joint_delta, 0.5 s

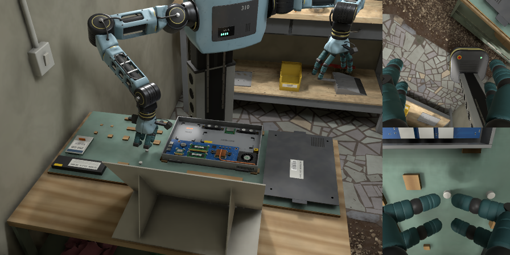R joints 33 95 -59 115 78 -71 59, 343 -455 41, -8 -10 -99, 83 -56 0, 11, tips 19 -14 109, 19 14 109, -19 14 109, -19 -13 109. L joints 96 71 -86 121 -84 97 -39, 415 268 219, 0 0 -100, 0 -100 0, 112, tips 19 66 131, 19 -66 131, -19 -66 131, -19 66 131. Torso joints 739. Base. Camera 1407 -665 925, -75 27 -60, 36 93 -3

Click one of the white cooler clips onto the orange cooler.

R485522483487504538476499t500500500i500500500m500500500r500499500 B500500500
